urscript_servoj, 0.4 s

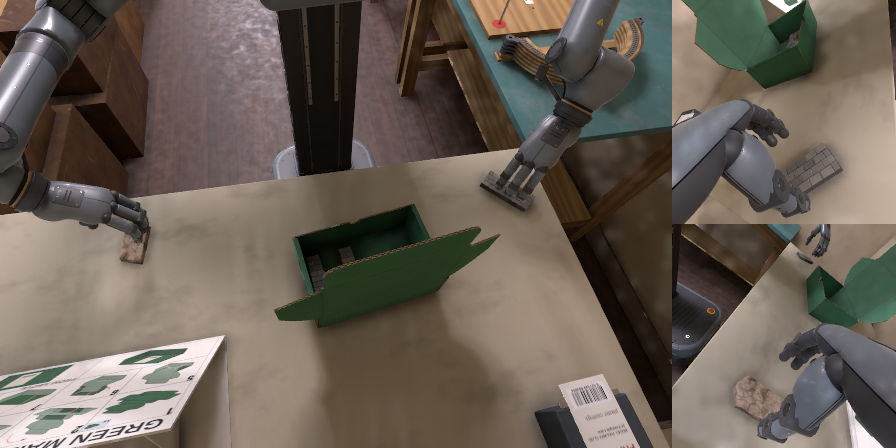R joints -5 60 13 93 97 -93 -82, 418 -479 881, 0 -1 -100, 17 99 -1, 75, tips 17 1 124, 28 92 125, 6 93 124, -17 93 121. L joints 17 98 -46 123 101 -27 -30, 450 316 867, -1 0 -100, -63 78 0, 72, tips 17 -2 124, 28 -91 125, 6 -91 124, -17 -91 121. Torso joints 677. Base. Camera 827 -145 1520, -45 10 -89, 20 98 1
servoj([-0.0840, 1.0498, 0.2211, 1.6236, 1.6933, -1.6299, -1.4237]) # right
rq_move(56) # right
set_thumb([0.017, 0.001, 0.124]) # right
set_index([0.028, 0.092, 0.125]) # right
set_middle([0.006, 0.093, 0.124]) # right
set_ring([-0.017, 0.093, 0.121]) # right
servoj([0.3038, 1.7049, -0.8005, 2.1518, 1.7571, -0.4677, -0.5156]) # left
rq_move(64) # left
set_thumb([0.017, -0.002, 0.124]) # left
set_index([0.028, -0.091, 0.125]) # left
set_middle([0.006, -0.091, 0.124]) # left
set_ring([-0.017, -0.091, 0.121]) # left
set_torso([0.677])
set_base([0.000, 0.000, 0.0000])

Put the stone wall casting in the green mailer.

servoj([-0.0853, 1.0497, 0.2219, 1.6237, 1.6934, -1.6296, -1.4237]) # right
set_index([0.027, 0.093, 0.125]) # right
set_ring([-0.016, 0.093, 0.121]) # right
servoj([0.2831, 1.5755, -0.8518, 2.0607, 1.6681, -0.4566, -0.5420]) # left
set_base([0.000, 0.000, -0.0004])
